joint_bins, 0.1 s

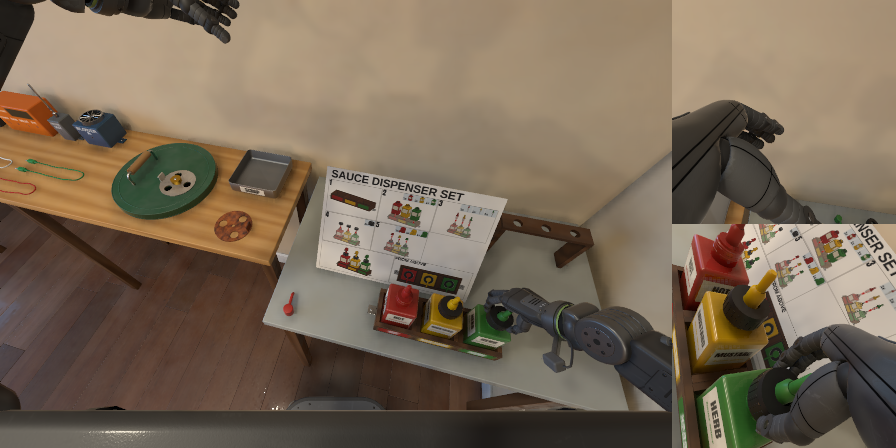R joints -49 62 13 120 59 -31 -11, 315 -349 150, -1 1 -100, 88 47 -1, 39, tips 11 13 104, 21 64 105, 6 66 105, -8 34 50, -18 33 45. L joints 75 52 -43 105 82 -65 74, 562 142 610, 7 -81 -58, -99 -11 2, 81, tips 13 10 103, 18 -89 104, 3 -89 105, -11 -90 102, -24 -88 86. Torso joints 928. Base. Head 0 55. Camera 126 -1 768, 57 0 -82, 0 -100 0

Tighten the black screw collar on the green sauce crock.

138 99 128 135 92 105 156 77 128 126 129 128 130 129 128 129 129 128 128 127 128 128 127 128 127 128 127 128 128 128 255 128 128 128 128 128 128 128 128 128 128 128 128 128 128 128 128 128 128 128 128 128
